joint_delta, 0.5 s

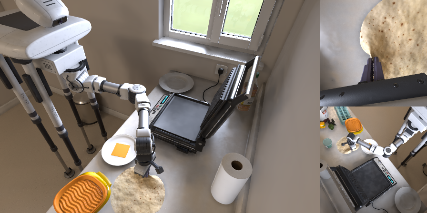R joints -15 88 84 75 94 95 -59, 808 -228 35, 0 1 -100, -1 -100 -1, 4. Torso joints 671. Camera 1064 -603 880, -33 66 -68, 89 45 1

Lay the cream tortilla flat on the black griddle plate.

R504522485494483520501502
